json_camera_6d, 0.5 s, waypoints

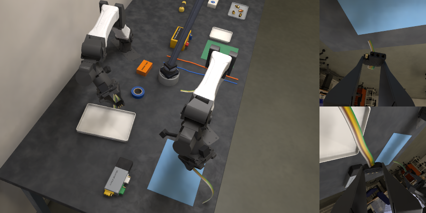R -164 -22 1178, 49 78 37, 86 -50 -9, 31. L 108 202 1033, 23 84 49, 73 -48 49, 31. Camera 1861, 9 -62 -78
{"right": {"position": [-0.164, -0.022, 1.178], "rotation": [-0.121, -0.365, 0.923, 0.861, -0.502, -0.086], "gripper": 0.031}, "left": {"position": [0.108, 0.202, 1.033], "rotation": [-0.645, -0.248, 0.723, 0.730, -0.480, 0.486], "gripper": 0.031}}

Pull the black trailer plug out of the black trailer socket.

{"right": {"position": [-0.173, 0.010, 1.200], "rotation": [-0.312, -0.316, 0.896, 0.897, -0.409, 0.168], "gripper": 0.026}, "left": {"position": [0.089, 0.249, 1.112], "rotation": [-0.641, -0.237, 0.730, 0.724, -0.504, 0.471], "gripper": 0.026}}
